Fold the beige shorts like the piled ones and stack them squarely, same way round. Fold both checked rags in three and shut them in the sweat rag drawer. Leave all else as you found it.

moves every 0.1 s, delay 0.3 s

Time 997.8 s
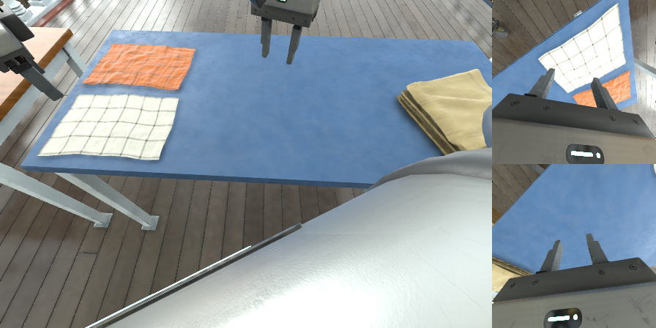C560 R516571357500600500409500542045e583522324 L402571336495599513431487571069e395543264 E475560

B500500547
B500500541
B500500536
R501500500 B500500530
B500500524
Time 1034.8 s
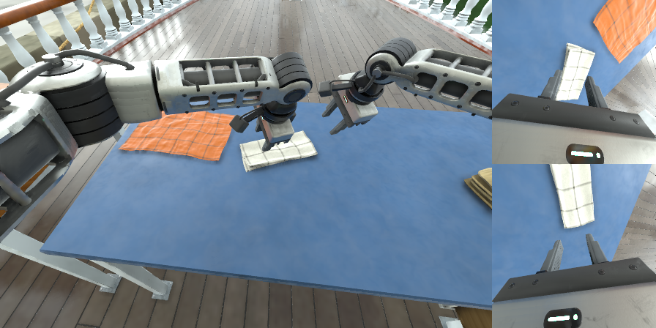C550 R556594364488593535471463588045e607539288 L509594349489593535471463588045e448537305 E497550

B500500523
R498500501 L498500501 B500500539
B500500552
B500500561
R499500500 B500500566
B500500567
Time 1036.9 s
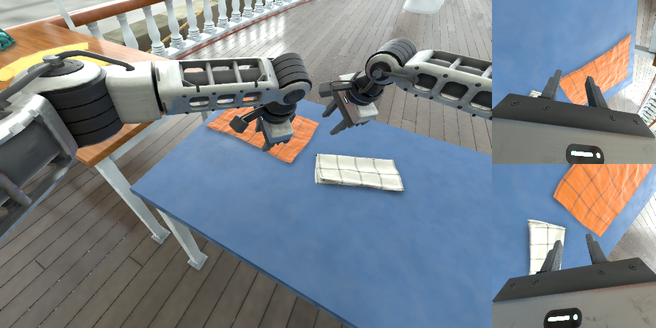C550 R556595365488593536471462588045e607539288 L509595349489593536471463588045e448538305 E497550

R500524500e500523500 L500525500e500523500
R500522500e500522500 L500521500e500522500
R500516500e500520500 L500515500e500519500
R500507500e500512500 L500508500e500511500
hold
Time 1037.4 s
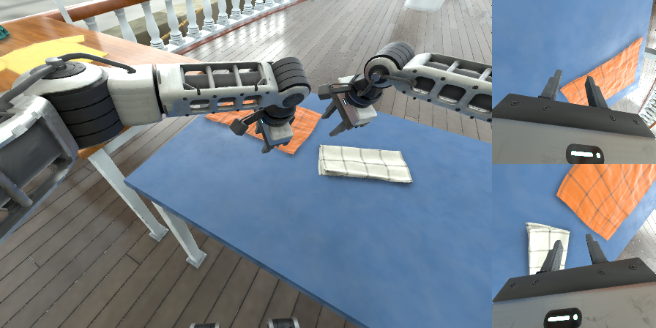C550 R556596364488593536471462588045e607540288 L509596349489593535471463588045e448538304 E497550

R500500500
L500500500
hold
R500501500500500500495 L499500501500500500494
R494501501499499499500 L492501515502500498500
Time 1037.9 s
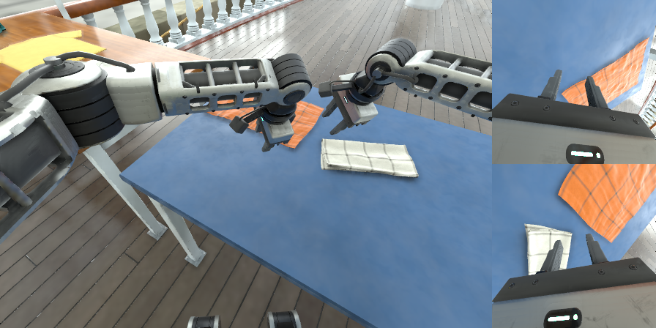C550 R556595365488593536471462588045e607540288 L509595349489593536471463588045e448538305 E497550

R486502503497497498494 L483501532505500496494
R481503504497495497500 L478502539506500495500
R482504504497495497494 L478503539506500494495
R483504504497496497500 L480504537507500494500
R484505504496496497495 L481505535507500494494
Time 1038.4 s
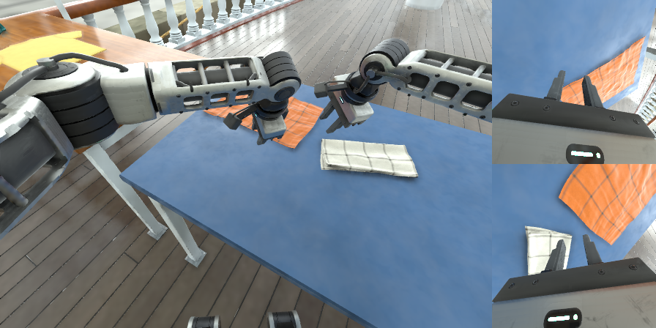C550 R553595365489594534469465588034e604540290 L505595356491592539470460587033e445538305 E497550

R485506504496496498500 L482505533507500494500
R486507503497496498494 L484506531507499494494
R487508503497495497500 L486506529507499495500e496505499
R487509503497495497494 L487507526507500495495e497505500
R488509504497496497500 L488508525507500494500e497507499
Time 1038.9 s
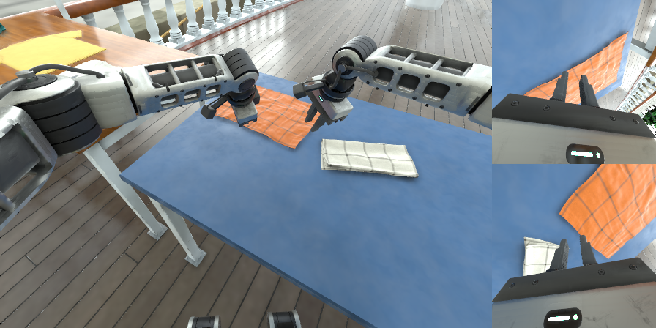C550 R544598367491596526459473587023e595541298 L495597376501587550465454581022e438542304 E497550

R489509503497496497497 L489509523506500494496
R490510503497496497500 L491508520506500494500
R491511504497496498494 L493508518507500494495
R492511504496495498500 L493509517507499495500
R493510503497495497500 L495510515506499495500
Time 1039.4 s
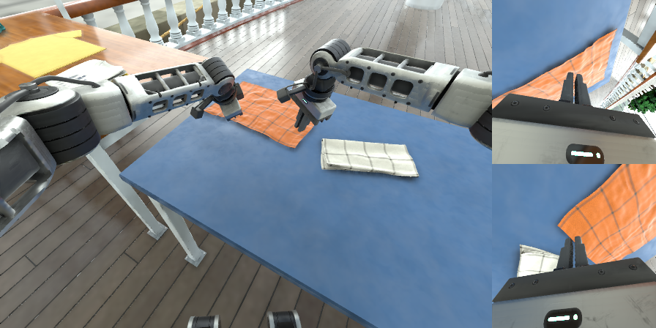C550 R537602369495598520451480585006e586542303 L487601391510579560459448575004e437545303 E497550

R493512503498497498500 L498512513504500496500
R494515504 L498514512
R495515504 L499515510501500500500
R496514502 L500514507
R497511501 L500511503
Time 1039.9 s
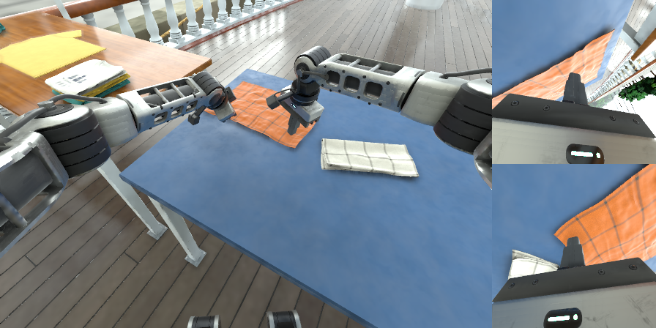C550 R533609371498599514443487581000e576544306 L484607400516571568453445569000e439551302 E497550

R499508501 L499507501
R500505500 L499506500
R500504500 L500505500
R501503500 L501503500
R501502500 L500502500
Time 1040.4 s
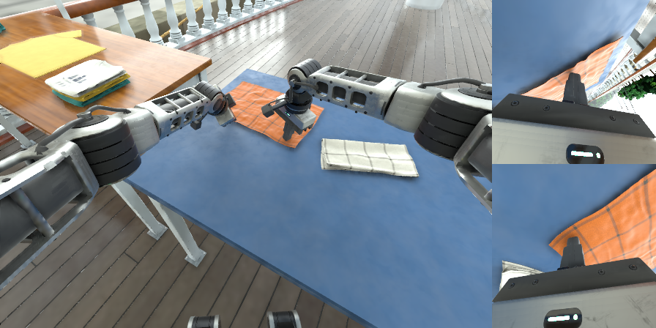C550 R531615372498599513443488581000e572547306 L484613403516571569453444568000e449554301 E497550

hold
L500502500
hold
hold
R497502493 L496502494
R493503487 L492502487
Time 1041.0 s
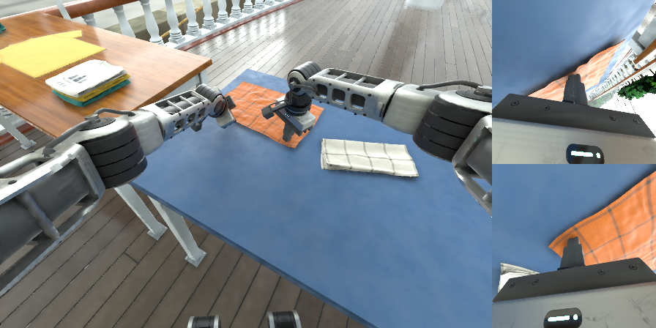C550 R531616372497599514443487581000e572548306 L484614403516570569453444568000e451555301 E497550

R490503484 L489502483
R490503483 L489503483
R491503483 L490503483
R491503483 L490503483e474497497
R490503483 L490503484
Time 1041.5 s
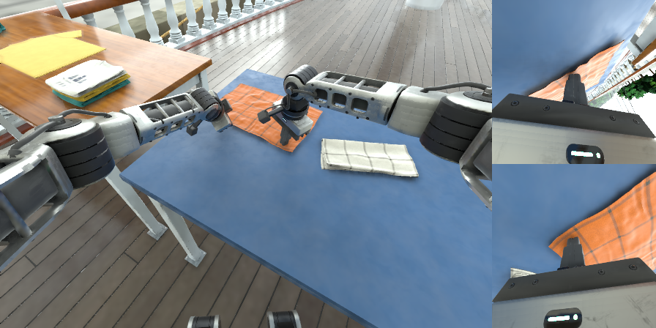C550 R528616367497599514443487581000e575548306 L481614398517570569453444568000e438555301 E497550

R490503483 L489503484
R491503483 L489503483
R492503484 L490503484
R495503489 L494503490
hold
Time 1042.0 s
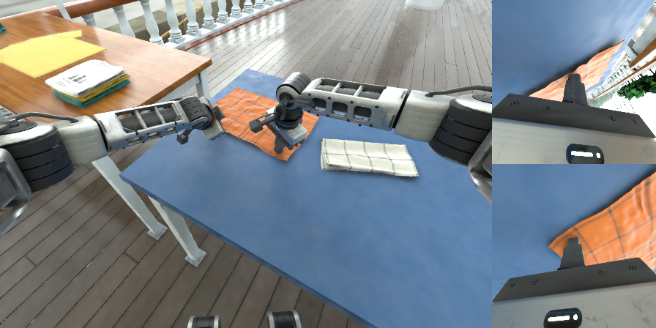C550 R523616359497599514443487581000e577548305 L476614389517570569453444568000e424554298 E497550

hold
hold
R494503490 L494503491
R489503481 L488503482
R487503477 L485503478
R488503478 L486503478
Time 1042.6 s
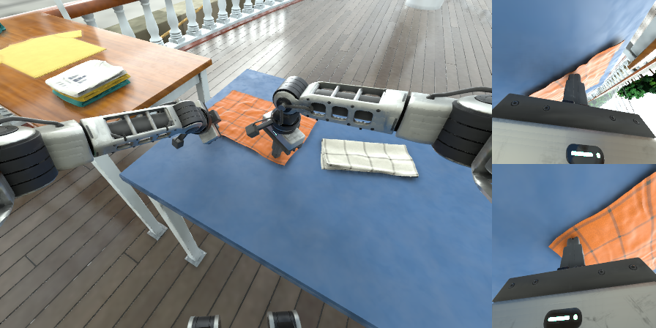C550 R521616355497599514443487581000e578548304 L474614386517570569453444568000e419555297 E497550

R488503478 L487503478
R488503478 L487503478
R487503477 L487503478
R487503477 L486503478
R487503477 L486503478
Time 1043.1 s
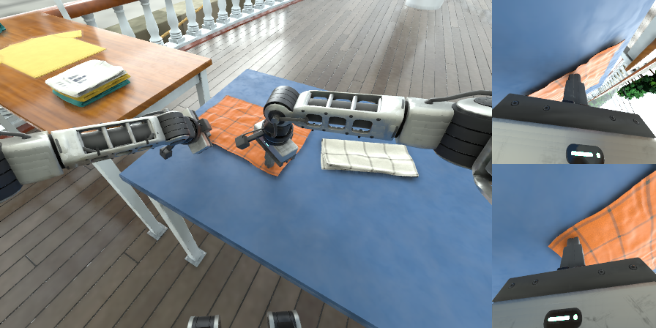C550 R514616345497599514444487581000e579549304 L467614375517570569453444568000e407555291 E497550

R487503477 L487503478
R487503478 L487503478
R488503478 L486503478e483496486
R488503477e492501502 L486503478
R487503477 L486503478
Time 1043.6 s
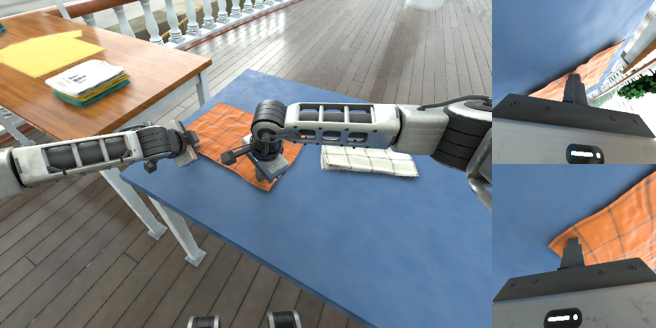C550 R508616333497599514444487581000e577550304 L461614364517570569453444568000e397556283 E497550

R487503478 L486503478
R487503478 L487503477
R487503477 L487503477
R488503477 L486503478
R488503477 L486503478
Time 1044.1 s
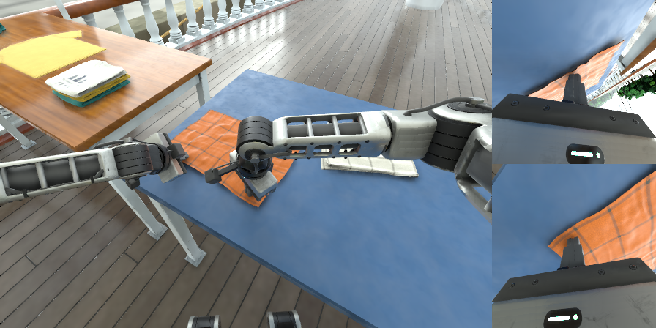C550 R501616322497599514444487581000e573551305 L454614352517570569453444568000e388554275 E497550

R488503479 L487503479
R492503486 L492503486
hold
hold
hold
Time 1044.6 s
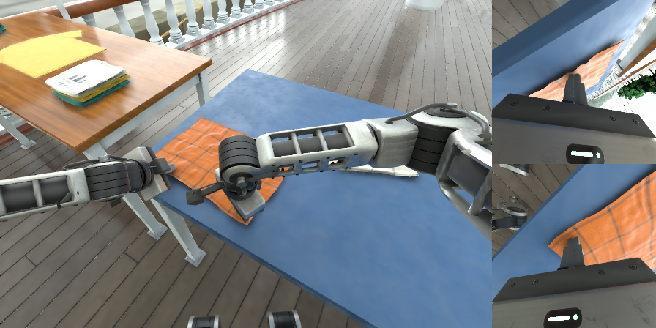C550 R494616310497599514443487581000e567554306 L447614341517570569453444568000e381552265 E497550

R500494499 L499494499
R500485499 L499485499
R500481500 L500481500
R501483501500500500510 L500484500499500500510
R502487506499497499509 L500486500495497499508
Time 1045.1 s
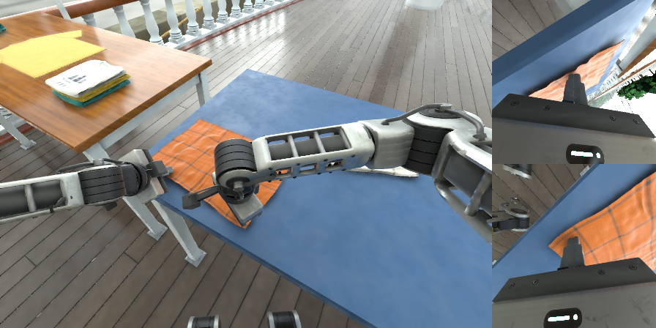C550 R493616309498599513443488582000e566554306 L446614339516571569453444568000e380552264 E497550

R504490513498494499514 L501489499491494498506
R507491523498494499500 L504491497489494498500
R510492532498494499507 L506491496489494499510
R512493537498493499500 L507492494489494499500e507491515
R514493541498493499507 L508493493489494498506
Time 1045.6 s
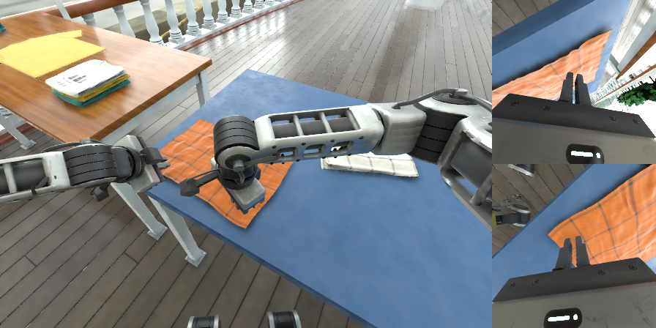C550 R494607311498599512440489579014e568549307 L446605339515575564449450570008e380547265 E497550

R514494543498493499500 L509494493489493498500
R512496541498493499507 L510495493489493498506
R509497536498493499500 L510497494489494498500
R507498530498493499500 L510498494489494499503
R505499523499495499500 L511500493490494500500
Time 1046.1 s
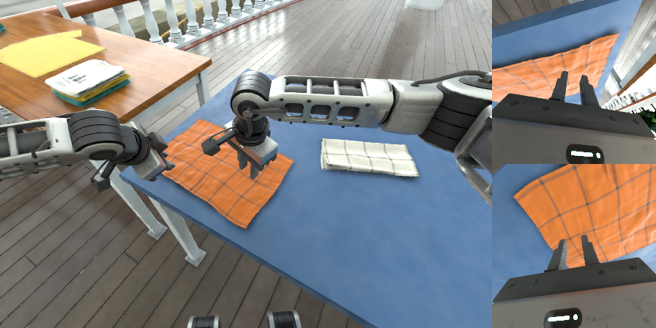C550 R501603332498600508430494571028e571544308 L451601336510587549439467572024e383543273 E497550

R504500519500496500505 L512501493491494500504
R503501517500497500500 L513501493492494501500
R503501517499497499500 L515502492492494501503
R502502516499497499500 L516503491491494501500
R502503515499497500505 L517504490491494501503
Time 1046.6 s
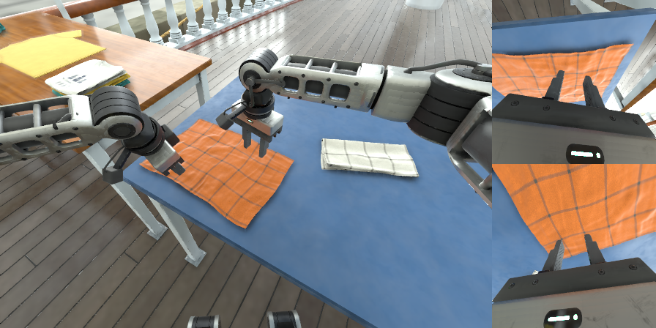C550 R505602348499600504423497563040e567542309 L457600332507595532430482569037e389543280 E497550

R502504514499497500500 L518505490492494501500
R501504512499497500500 L519507489492494501504
R500505510499497500500 L520508489492494500500
R500506509499497500505 L522509489492494500503
R499507507500497499500 L523510488492494501500
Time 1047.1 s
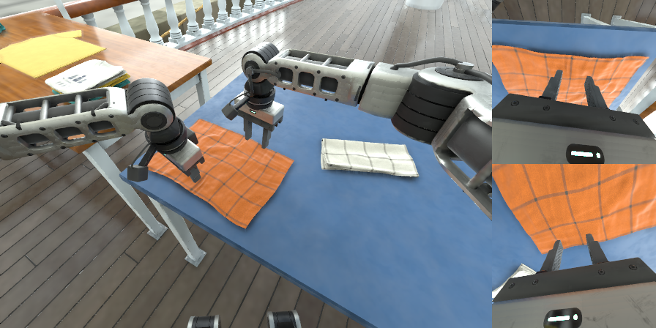C550 R506603356500600502419499559045e562542309 L466602327502599517423491563043e399545288 E497550

R498507505500498499500 L522510488492495501500e520505510
L513506493495497500500
R500502501500499500500
L500500500
R500500500
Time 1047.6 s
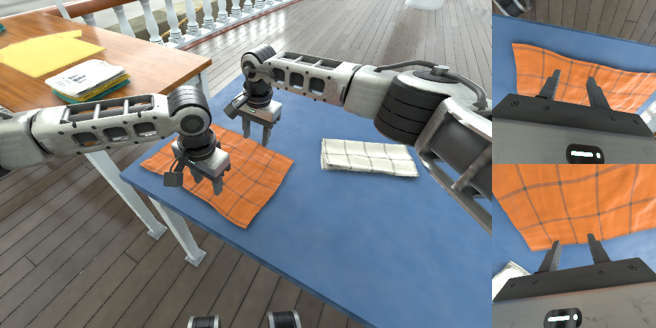C550 R506607361500600500416500554050e556543310 L478607320500600501416499555050e410549294 E497550

R500501499 L500501500
R501506499500501500500 L501506500
R502512499 L502512500
R502514499500501501500 L502514499500501500500
R501512499500502501500 L501513499
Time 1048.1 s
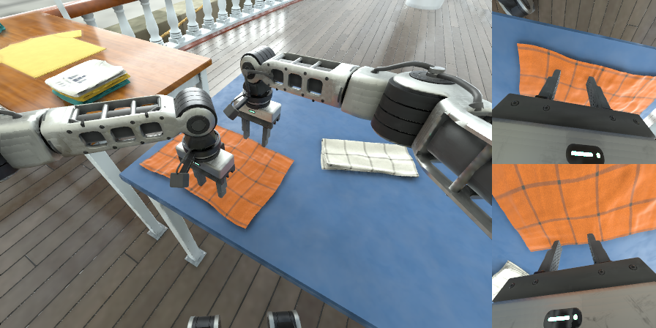C550 R506607361500600500415500553050e556543310 L479607320500600500416500554050e411549295 E497550

R501510500 L500511500501501500500
R501509500500501500500 L500508500
R501507500 L500506499500501500500
R500505500 L500505500
R500504500 L500504500
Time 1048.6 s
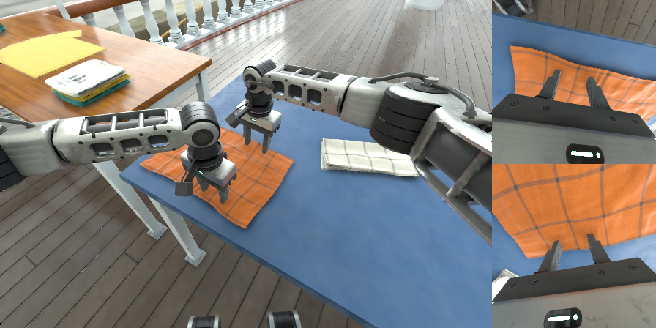C550 R507614360499600500417500556050e556546309 L479614320500600500417500555050e412552294 E497550

R500503500 L500504500
R500502500
L500502500
R500501500
hold
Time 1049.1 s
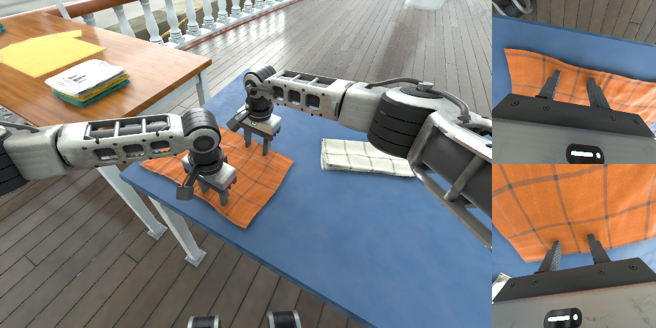C550 R507616360500600500417500556050e555548309 L479617320500600500417500556050e412553294 E497550

hold
hold
R500501500500500500490 L500502500500500500490
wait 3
R500501500499500500490 L500502500500500500490
R500501500499500500490 L500502500500500500490
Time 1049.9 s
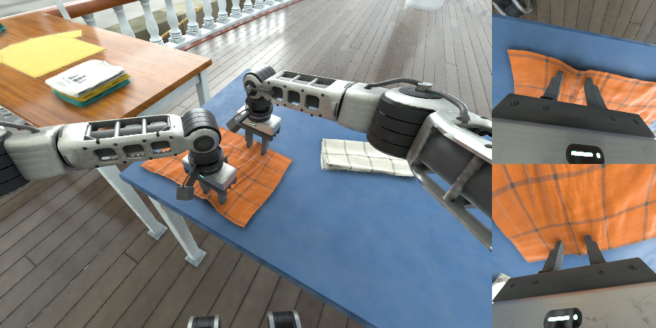C550 R507617361500600500417500556040e555548309 L479617320500600500417500556040e412554294 E497550

hold
hold
R499501500500500500490 L500502500500500500490
R499501500500500500490 L500502500500500500490
hold
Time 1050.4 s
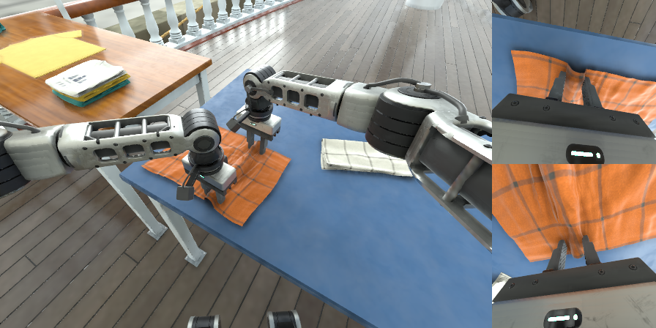C550 R507617360500600499417500556030e555548309 L479617320500600500417500556030e412554294 E497550

R500501500500500500503
R500501500500500500491 L500502500500500500490
R500501501500500500490 L500502500500500500490
L500502500500500500503
hold
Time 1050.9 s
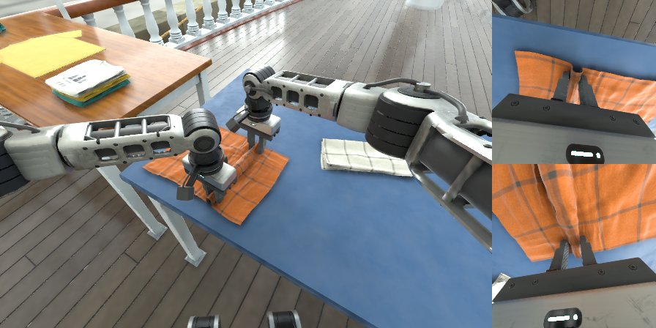C550 R507617360500600500417500556023e555548309 L479617320500600500417500556011e412554294 E497550

R500501500500500500494 L500502500500500500493
R500501500500500500494 L500502500500500500493
hold
R501501500500500500495 L500502500500500500495
hold
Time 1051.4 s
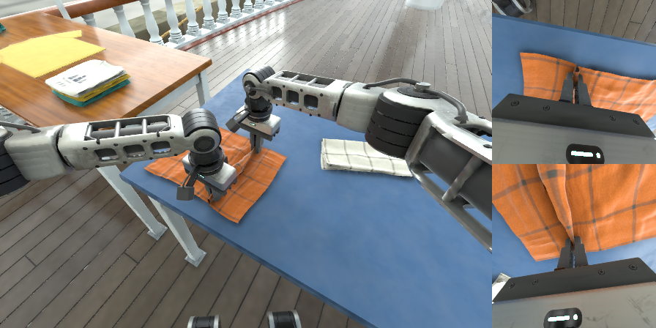C550 R507617360500600500417500556003e555548309 L479617320500600501417500556003e412554294 E497550

hold
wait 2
R499493501 L499494500
R499484501 L499485501
R499479501 L499480501
R499479501 L499480501
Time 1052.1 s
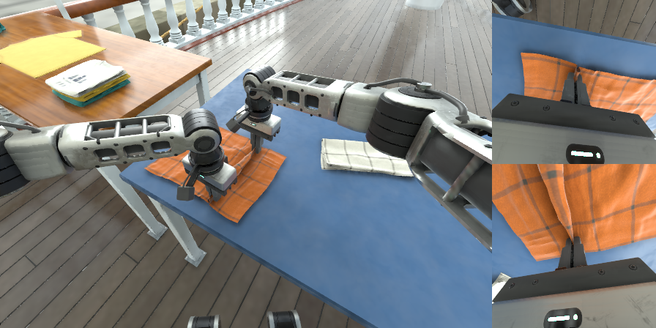C550 R507617360500600500417500556002e555548309 L480617320500600501417500556002e412554294 E497550

R499480501 L499480501
R500480501 L499480501
R501480501 L500479501
R501479501 L500479501
R500479501 L500479500e500487503
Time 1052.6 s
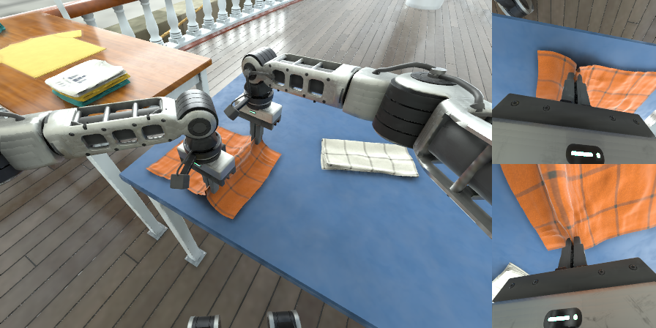C550 R506607361500600500417500556002e556543310 L479607320500600501417500556002e411549295 E497550

R500479502 L501479501
R502478502501502501500 L501479502500501501500
R503478501501503502500 L502478502501502502500
R505477502501503503500 L503477503502503502500
R506476502502503502500 L503477504501503503500
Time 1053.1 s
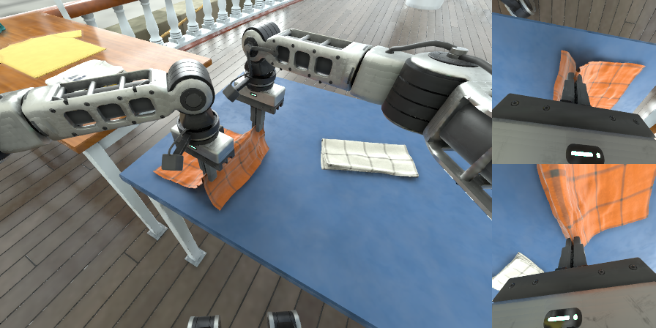C550 R506595361500600500417500556002e557537310 L479595321500600501417500556002e411543296 E497550

R508476502502503502500 L504476505501503503500
R510476503501503502500 L505475506502503502500
R510477503501503502500 L505477506502503502500
R510478502502503502500 L504478506502503502500e508479504
R511480502502503502500 L505479506502503502500
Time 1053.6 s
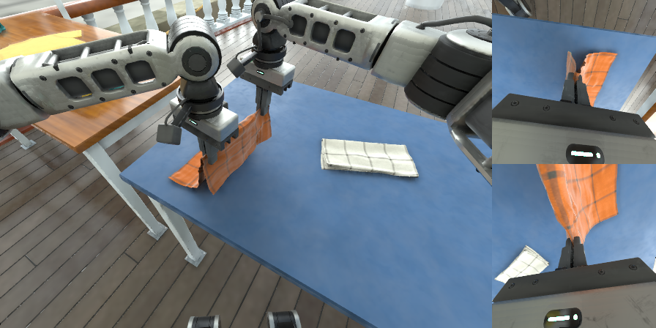C550 R509582362496600503421495561002e563531310 L481582323496600503420495560002e415536299 E497550

R511481501502503503500 L505481505502503503500e507478502
R510483501503504503500 L505483505502504503500e508474501
R510484501503504503500 L505484505503504504500e508475500
R511484500503504504500 L505485504504504504500e509480500
R511485499504505504500 L506485504504505504500
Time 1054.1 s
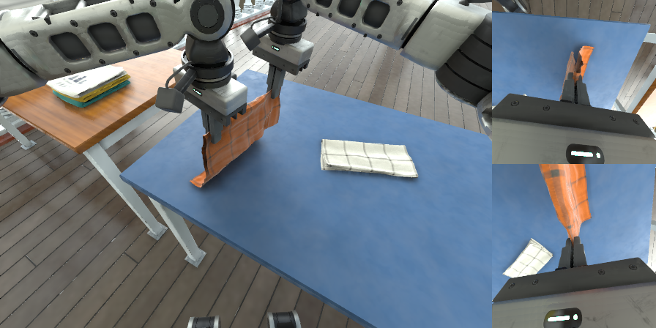C550 R515571363492599507424489565002e570527309 L483571326492599507424489564002e419526301 E497550

R512486499504505504500 L507486504504505504500e511483500
R512487498504505504500 L507487504504505504500e510479498
R513488497504505504500 L507488503504504504500e510483498
R513489497504504503500 L507489503504504504500
R513490498504504504500 L507489504504505504500
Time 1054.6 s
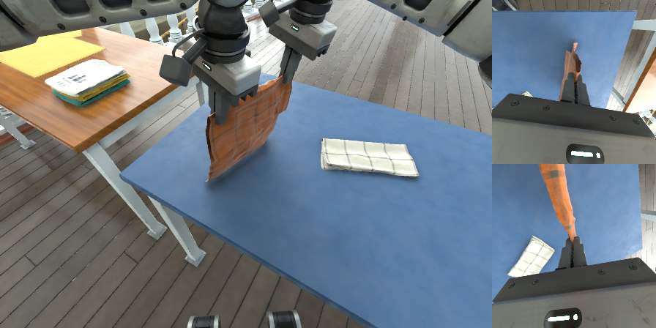C550 R521562363486598514431480570002e579524306 L487562328486598515431480569002e425515301 E497550

R513491498503504504500 L507491503504504503500
R508495498502503502500 L505495501502503502500
hold
hold
R500500500
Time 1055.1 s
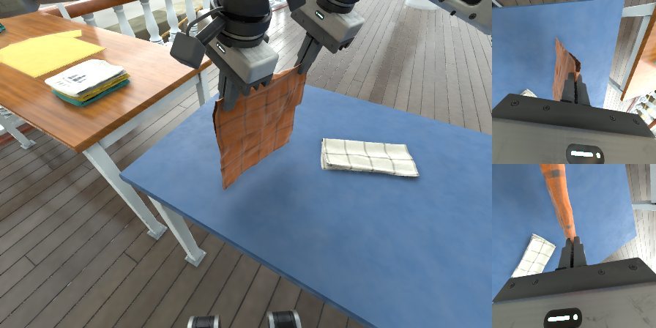C550 R528555362480595523439470573002e589524302 L491555330481595523439470573002e431508301 E497550

hold
R501500500
R501500500
hold
hold
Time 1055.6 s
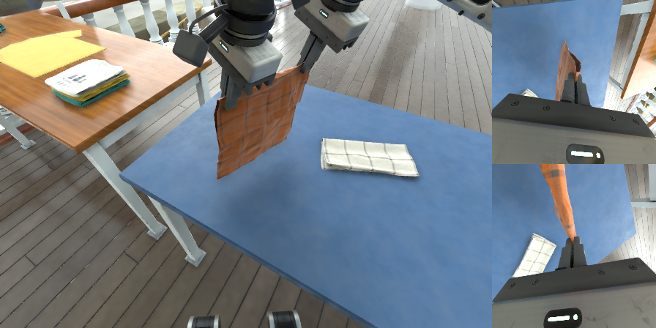C550 R529555362480595524440469574002e590524301 L491555330480595524440469574002e432508301 E497550

hold
hold
hold
hold
E505494
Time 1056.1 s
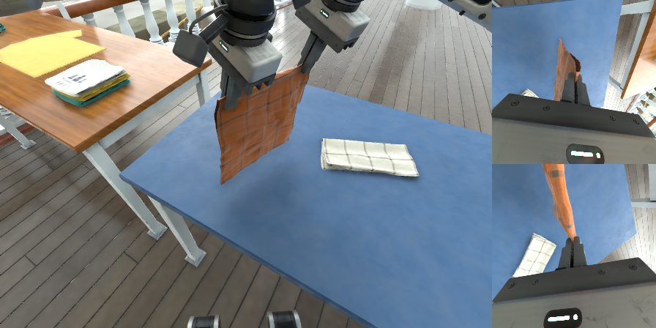C550 R529555361480595524440469574002e590524301 L491555330481595524440469574002e432508301 E497550

E515484
E522477
E519482
hold
hold
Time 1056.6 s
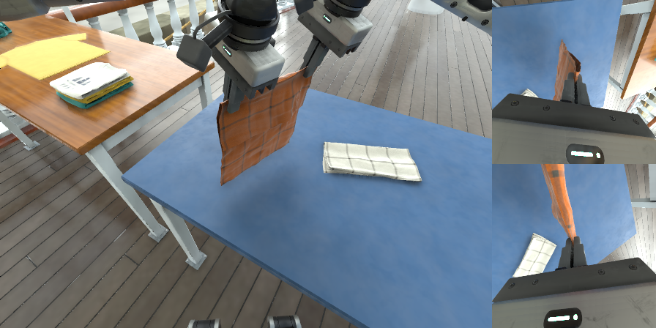C548 R532555361481595524442469575002e592524299 L493556330481595524441469575002e433508302 E498549

hold
hold
hold
hold
hold
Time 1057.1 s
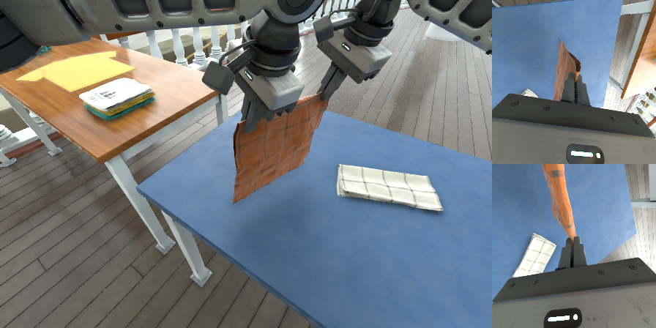C545 R540557357482595525447469579002e596525292 L500557329483595526446469578002e438509305 E502545

R497503506501500501500 L496502506501500501500
R493506511502500502500 L492505512503500502500
R491508514503500502500 L490508513503500502500
R491508513503500501500 L491508512503500502500
R492508513503500501500 L492508512503500502500
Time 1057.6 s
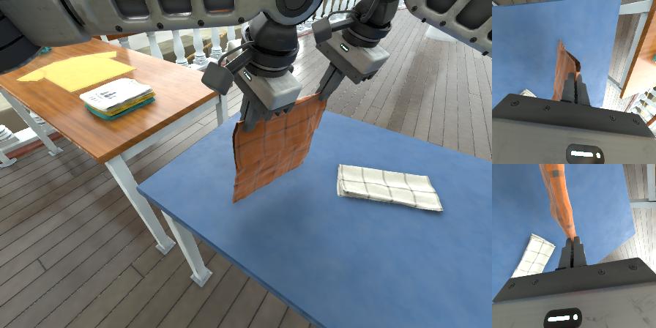C545 R539557359481595526447468578002e596526292 L498557331482595527446468578002e438510306 E502545

R492508513503500502500 L492508513502500502500
R492509512503500502500 L491509512502500502500
R492509512503500502500 L491509511503500502500
R492509512503500502500 L492509511503500502500
R492509511504500502500 L492509511503500502500
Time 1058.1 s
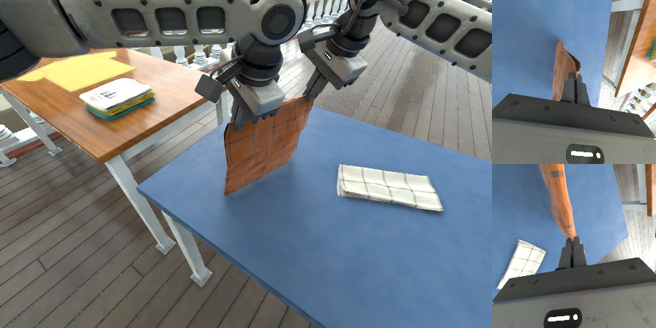C545 R534562366478593531448462576002e591528295 L494562338478593531448462576002e435512306 E502545

R493510511504500502500 L492510511503500502500
R493510511503500502500 L493510510503500502500
R493510511503500502500 L493510511504500503500
R493511511504500502500 L492511511504500503500
R493512510504500503500 L493512510503500502500
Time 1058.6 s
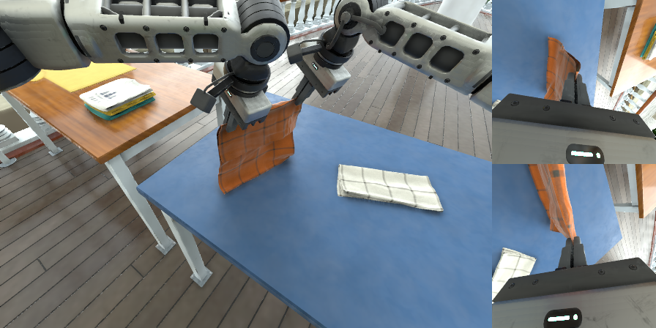C545 R530567372475590536449456574002e588532297 L489567344475590536449456574002e433514306 E502545

R493512510504500503500 L493512510503500502500e498502500
R493512510504500502500 L493512510504500503500
R494512510504500502500 L493511509504500503500
R494512510503501503500 L493512509503500502500
R493512510503501503500 L493512510503500502500
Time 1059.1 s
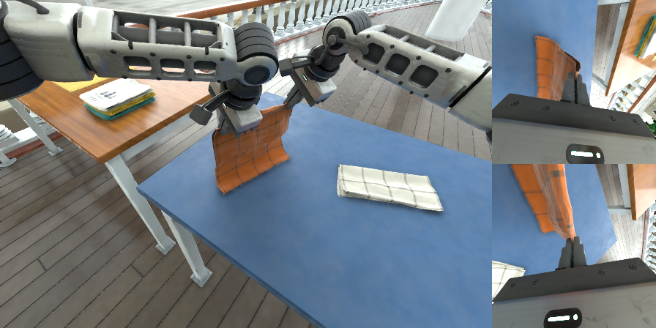C545 R526574378471586542451449571002e586536298 L485574350471586542451449571002e433517307 E502545

R493511510504500502500 L493512510503500502500
R494511510504500502500 L493511510504500502500
R494511510503500502500 L493511510504500502500
R493512510503500502500 L493511509503500502500
R493511510503500502500 L493512509503500503500
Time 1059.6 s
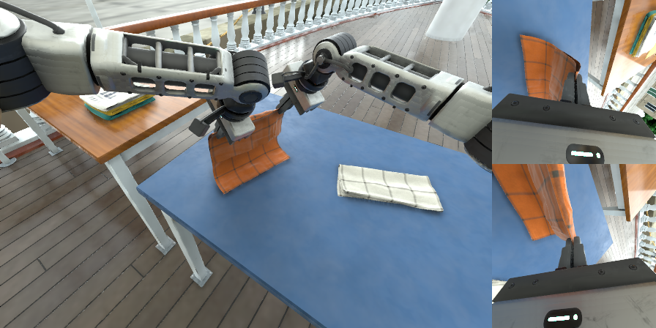C545 R522580384468582547454443567002e582540299 L482580356468582547453443568002e433520307 E502545

R494511510503500502500 L493511510503500503500
R494511510503500502500 L493511510503500502500
R494511510504500502500 L493511510503500502500
R493510510504500502500 L493511509503500502500
R494510509503500502500 L494510508503500502500
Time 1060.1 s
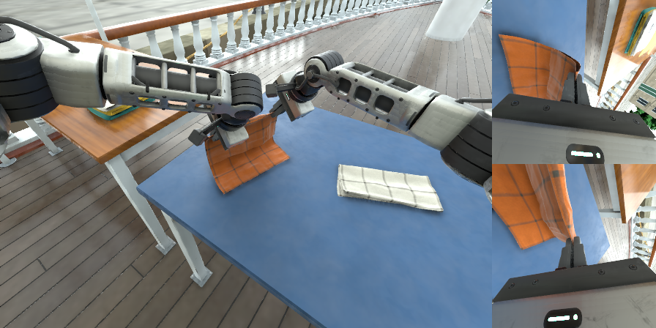C545 R519587389464578551456437564002e578544300 L478587361464577552456437564002e433523308 E502545

R496506506 L496506505
hold
hold
hold
R501500500
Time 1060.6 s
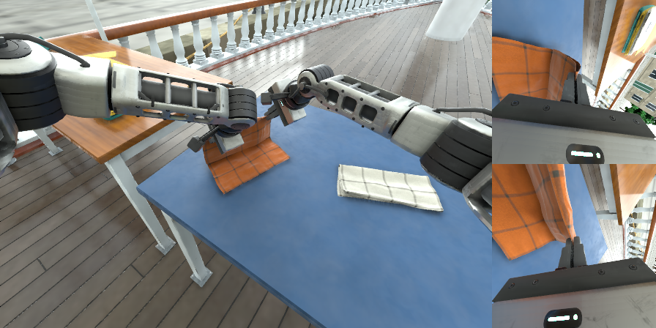C545 R516592393462575555457433561002e573548301 L475591365462574555458433561002e433527308 E502545

hold
hold
hold
hold
hold
